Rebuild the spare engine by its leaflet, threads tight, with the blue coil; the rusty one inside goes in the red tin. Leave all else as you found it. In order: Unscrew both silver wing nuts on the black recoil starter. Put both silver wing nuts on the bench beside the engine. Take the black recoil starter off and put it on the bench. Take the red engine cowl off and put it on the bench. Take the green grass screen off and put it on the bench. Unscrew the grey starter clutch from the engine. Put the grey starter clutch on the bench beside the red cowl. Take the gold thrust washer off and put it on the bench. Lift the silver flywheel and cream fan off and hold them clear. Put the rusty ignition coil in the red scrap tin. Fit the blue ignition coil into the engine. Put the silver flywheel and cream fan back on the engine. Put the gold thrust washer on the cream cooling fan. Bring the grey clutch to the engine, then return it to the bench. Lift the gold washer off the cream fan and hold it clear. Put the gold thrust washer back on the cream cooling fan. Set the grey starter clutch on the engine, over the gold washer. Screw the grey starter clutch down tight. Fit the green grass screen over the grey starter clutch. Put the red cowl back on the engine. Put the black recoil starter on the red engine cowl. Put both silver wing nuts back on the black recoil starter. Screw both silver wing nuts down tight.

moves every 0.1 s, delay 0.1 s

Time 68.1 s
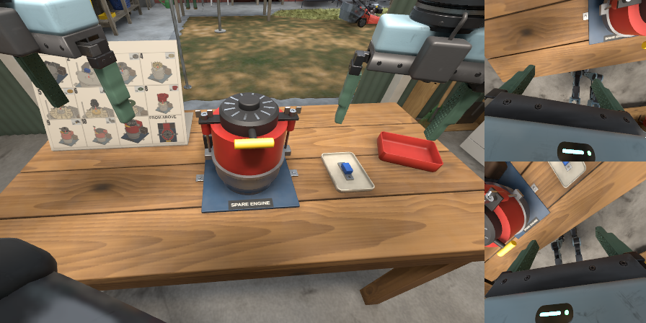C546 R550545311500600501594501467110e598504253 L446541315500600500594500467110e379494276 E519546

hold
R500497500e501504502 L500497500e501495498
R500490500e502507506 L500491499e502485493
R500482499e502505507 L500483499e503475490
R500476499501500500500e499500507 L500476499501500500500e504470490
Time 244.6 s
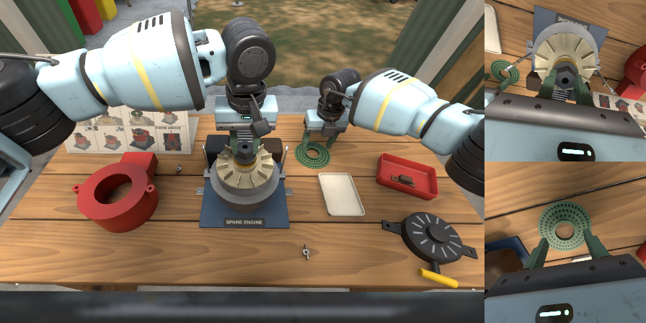C552 R558625364500600500600500499068e591557295 L501591327499600500401499511034e428541302 E500552

L499502500500537500500
L499502500500520500500
L499502500500507500513
hold
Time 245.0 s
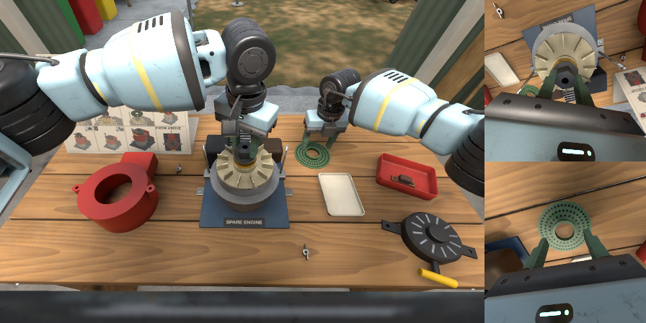C552 R558625364500600500600500498068e591557296 L501591327499600500415499553035e428541302 E500552

hold
hold
L501500500500497499500
L501500500500485500500
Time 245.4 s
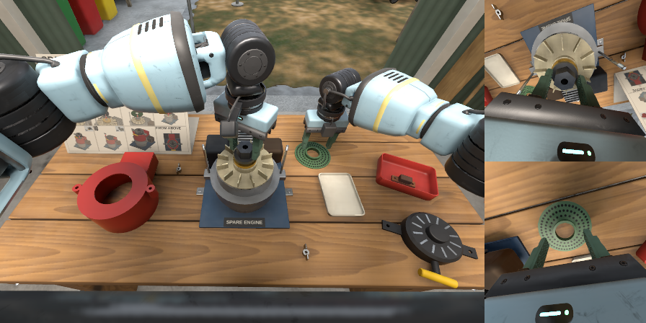C552 R558625364500600500600500499068e591557295 L501591327500600500415500552047e427541302 E500552

L500500500500470500500e500497500
L500500500500457500500
L500500500500448500500
L500500500499444500500
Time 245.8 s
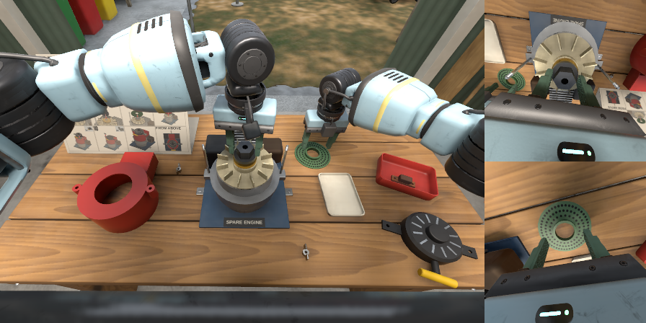C552 R558625364500600500600500499068e591557295 L501591327500600500400500495047e427541302 E500552

L500500500499443500500e500498500
L500500500500443500500
L500500500500443500500
L500500500500443500500
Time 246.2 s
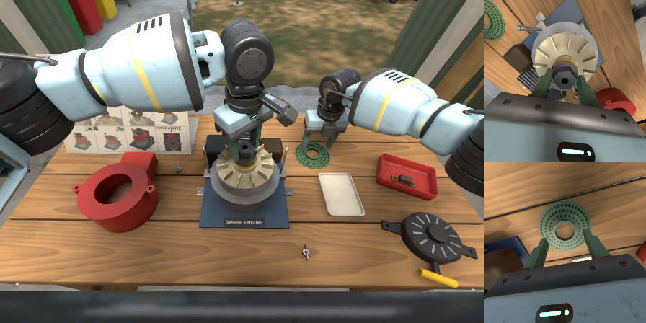C552 R558625364500600500600500499068e591557295 L501591327500600500430500428047e427541302 E500552

L500500501499443501500e501498500
L500500500499443500500
L500500500500443500500
L500500500500443500500
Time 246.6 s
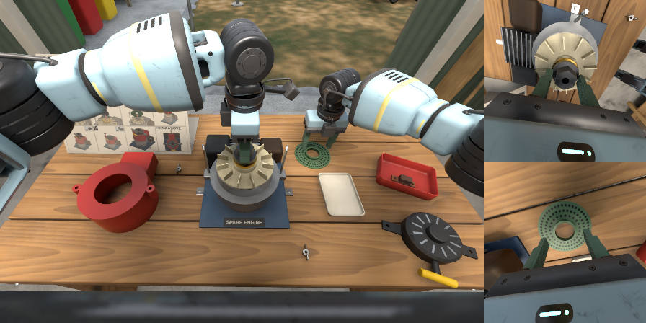C552 R558625364500600500600500499068e591557295 L501591327500600500519500402047e427541302 E500552

L500500500500443500500e501498500
L500500500499443500500
L500500500499443500500
L500501500499443500500e500499500
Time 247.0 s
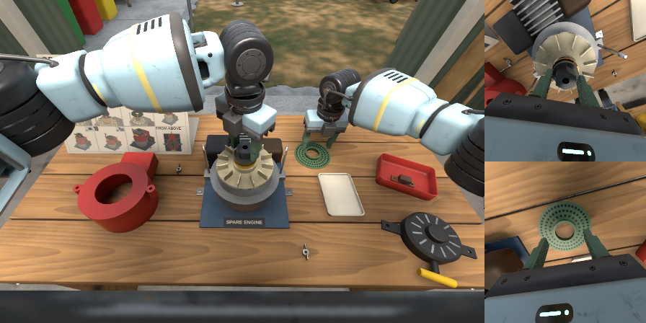C552 R558626364500600500600500498068e591557296 L501592327501600500586499450047e427542302 E500552

L500500500500443501500
L500499500500443501500
L500500500500443500500
L500500500500443500500e499499500
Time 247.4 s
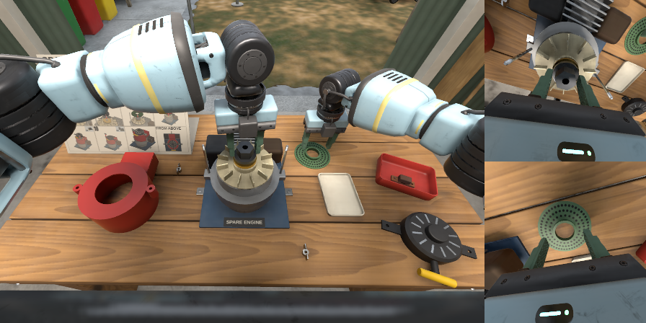C552 R558626364500600500600500499068e591557296 L501592327500600500595500532047e427541302 E500552

L500500500500443500500
L500500500500443500500
L500500500500444500500e500500500
L500500500500452500500
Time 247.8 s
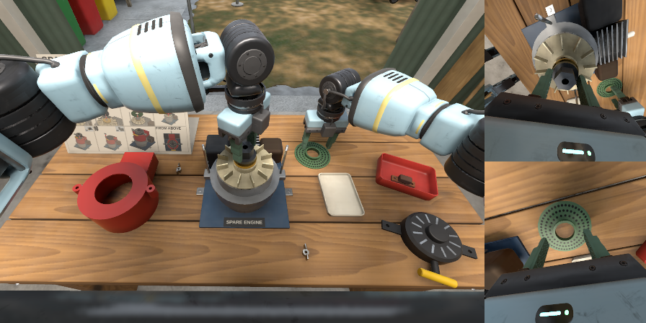C552 R558625364500600500600500499068e591557296 L501591327500600500548500588047e427541302 E500552

L500500500500462500475
L500501500500478500500
L500500500
hold
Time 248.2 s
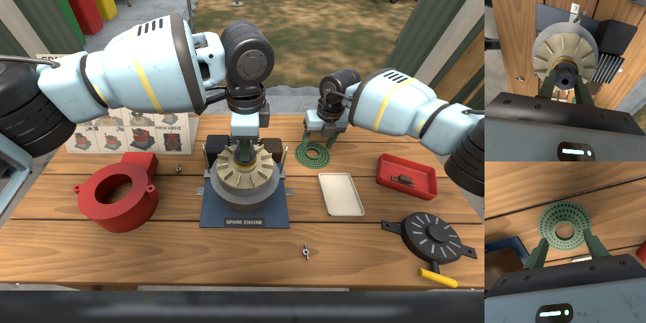C552 R558626364500600500600500498068e591557296 L501592327500600500503500600034e427541302 E500552

hold
hold
L500500500500515500500
L500500500500531500500e500497500
L500500500500544500500
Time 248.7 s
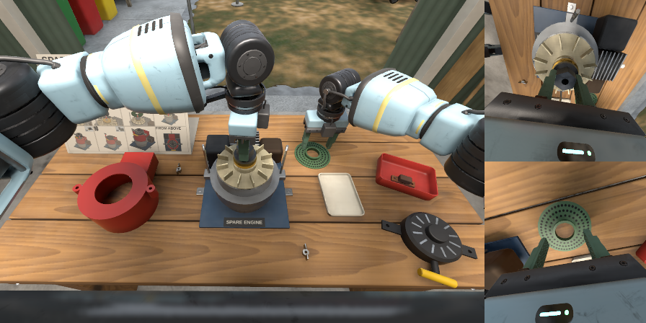C552 R558626364500600500600500499068e591557295 L501592327500600500519500598034e427542302 E500552

L500500500500553500500
L500500500500557500500e500499500
L500500500500557500500
L500500499500557499500
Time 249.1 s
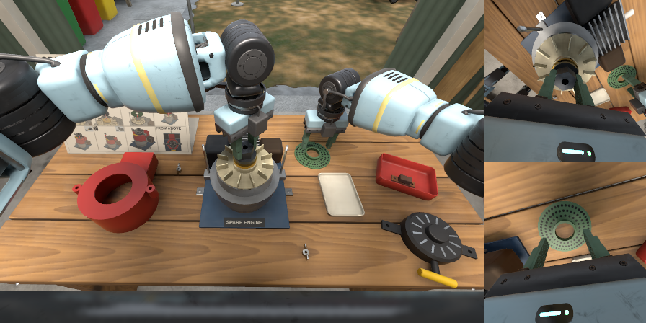C552 R558626364500600500600500499068e591557295 L501592327500600500588500548034e427541302 E500552

L500500499500557499500e499499500
L500500499500558499500
L500500499500558499500
L499500499500557499500
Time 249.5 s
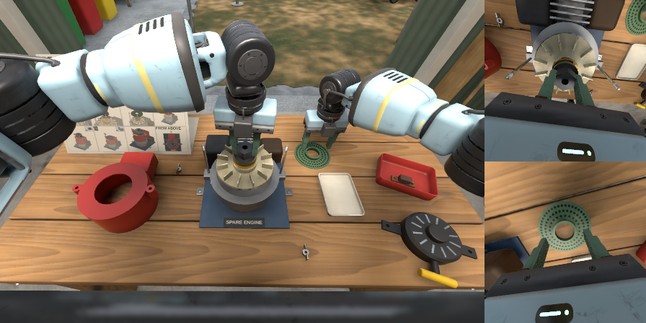C552 R558626364500600500600500499068e591557295 L501592327500600500593500464034e428541302 E500552

L499500499500557499500e498499500
L499500499500558499500
L499500499500558499500
L499500499500557499500e498499500
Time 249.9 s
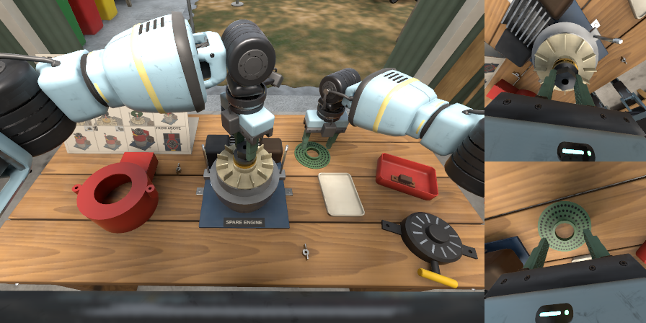C552 R558625364500600500600500499068e591557295 L501591327500600500534500406034e428541302 E500552

L499500500500557499500
L498500500500557499500
L498500500500557499500e499500500
L498500500500557500500
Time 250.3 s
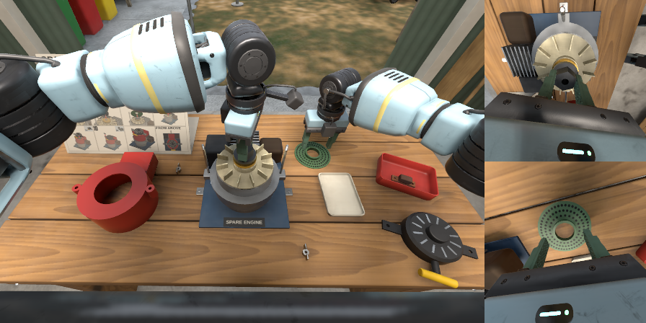C552 R558625364500600500600500498068e591557295 L501591327500600500451500413034e427541302 E500552

L498500500500557500500
L499500501500557500500e500499500
L499500501500558500500
L499500501500558500500
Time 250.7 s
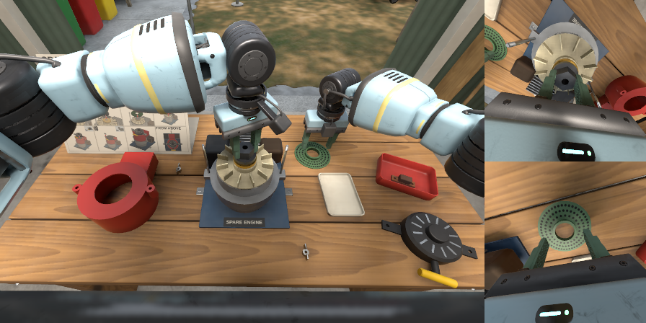C552 R558625364500600500600500498068e591557296 L501592327500600500405500469034e428541302 E500552

L499500501500555500500e499499500
L499500501500547500500
L499500501500536500500
L499500501500520500500
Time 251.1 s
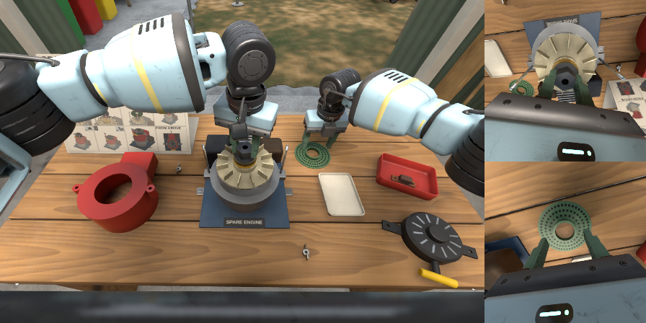C552 R558625364500600500600500499068e591557295 L501592327499600500412499548034e427541302 E500552

L500500501500507500513
hold
hold
hold
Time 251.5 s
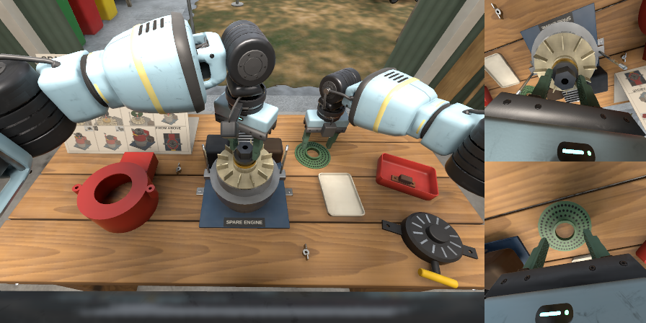C552 R558625364500600500600500499068e591557295 L501592327499600500415499553047e428541302 E500552

L500500500500498500500
L500500500500485500500
L500500500500470500500e500498500
L500500500500457500500
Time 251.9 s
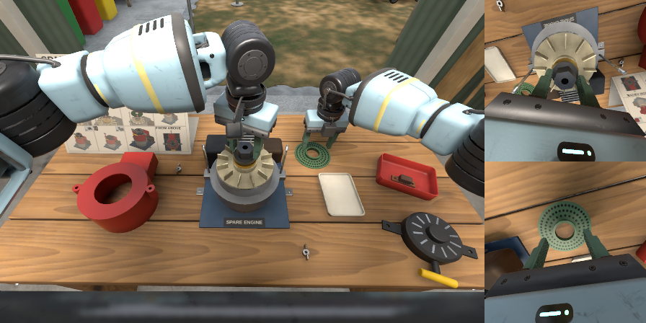C552 R558625364500600500600500498068e591557295 L501592327499600500406499533047e428541302 E500552

L500499500500448500500
L500500499499444500500e500499500
L500500500500443500500
L500500500500443500500
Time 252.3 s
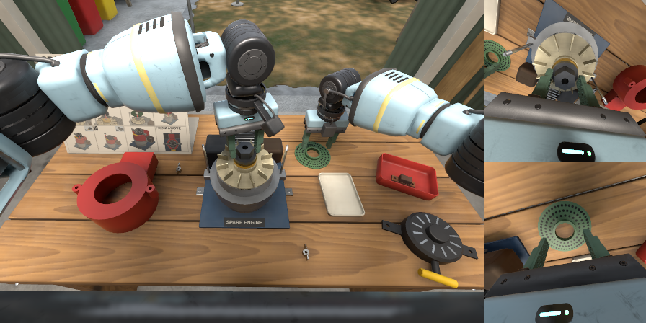C552 R558625364500600500600500498068e591557295 L501591327500600500411500454047e428540302 E500552

L500501500500443500500
L500500500500443500500e500498500
L500500500500443500500
L500499500499443500500
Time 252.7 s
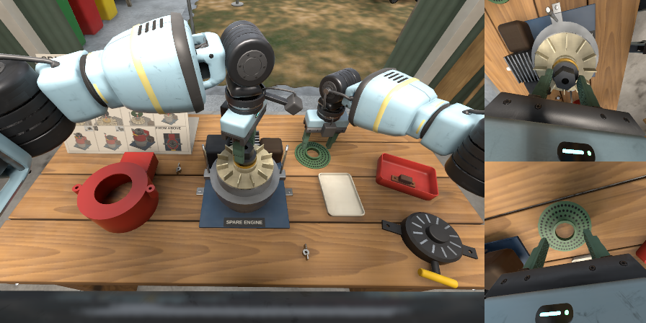C552 R558625364500600500600500498068e591557295 L501592327500600500476500403047e427541302 E500552

L500500500499443500500
L500500500500443500500e500498500
L500500500500443500500
L500500500500443500500
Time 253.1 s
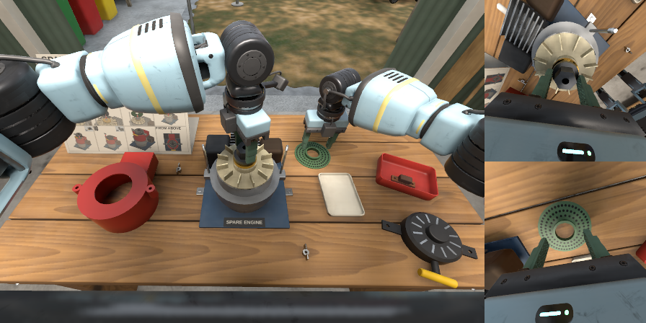C552 R558625364500600500600500498068e591557296 L501592327500600500558500418047e427541302 E500552

L500501500499443500500e500500500
L500500500499443500500
L500499500500442500500
L500500500500443500500e500499500
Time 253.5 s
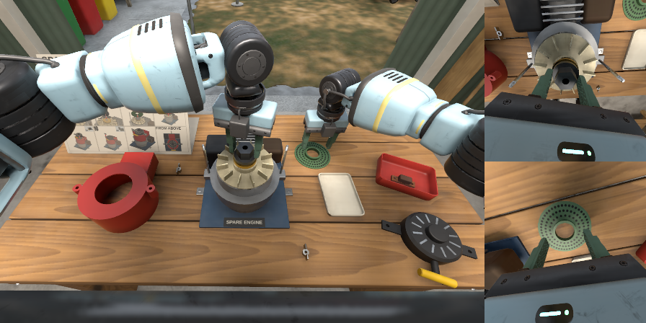C552 R558626364500600500600500499068e591557295 L501592327500600500598500480047e427541302 E500552

L500500500500443500500
L500500500500443500500
L500500500499443500500
L500500500499443500500e500498500
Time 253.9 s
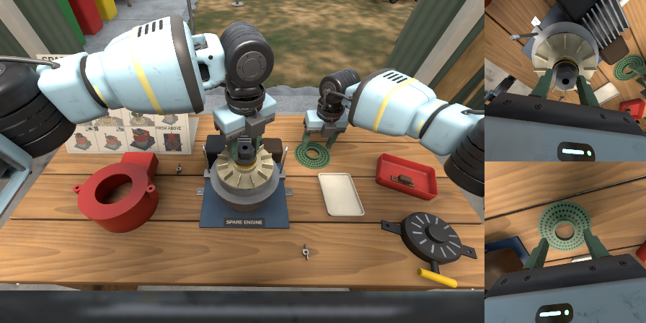C552 R558626364500600500600500499068e591557296 L501592327500600500580500560047e427542302 E500552

L500500500500444500500
L500500500500452500500
L500500500500463500475
L500500500500479500500
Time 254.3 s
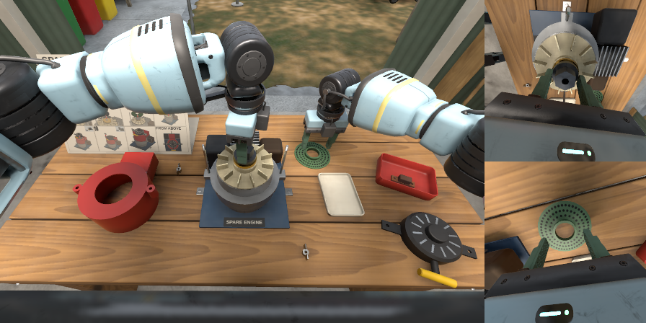C552 R558626364500600500600500499068e591557296 L501592327500600500510500599045e427542302 E500552

L500500500500492500500
hold
hold
hold
L500500500500515500500
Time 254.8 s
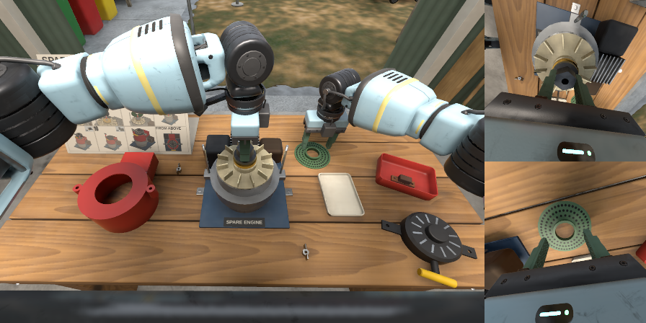C552 R558626364500600500600500499068e591557296 L501592327500600500503500600034e427542302 E500552

L500500500500532500500e500497500
L500500500500545500500
L500500500500553500500
L500500500500556500500e500499500
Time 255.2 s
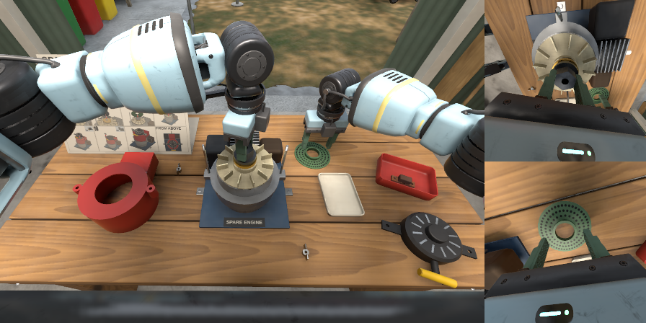C552 R558626364500600500600500498068e591557296 L501592327500600500552500586034e427542302 E500552

L500500500501557500500
L500500500501557500500
L500500499500557500500e499499500
L500500499500558499500
